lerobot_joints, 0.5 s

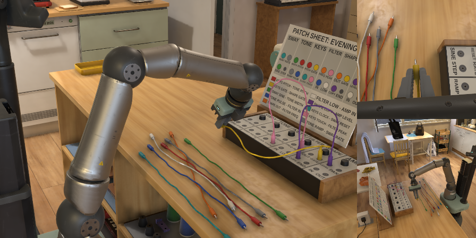R joints -6 15 -7 93 38 75 73, 536 129 98, 3 57 -82, 100 6 7, 11. Torso joints 270. Base. Camera -234 -982 677, 45 80 -39, 87 -49 0
{"j1.pos": -5.7, "j2.pos": 15.4, "j3.pos": -6.8, "j4.pos": 92.8, "j5.pos": 38.4, "j6.pos": 74.7, "j7.pos": 72.9, "grip.pos": 10, "t1.pos": 269.9, "forward.pos": 0.0, "left.pos": 0.0, "turn_left.pos": 0.0}

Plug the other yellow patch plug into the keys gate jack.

{"j1.pos": -14.7, "j2.pos": 17.3, "j3.pos": -7.8, "j4.pos": 69.3, "j5.pos": 6.8, "j6.pos": 84.4, "j7.pos": 75.3, "grip.pos": 0, "t1.pos": 269.8, "forward.pos": 0.0, "left.pos": 0.0, "turn_left.pos": 0.0}
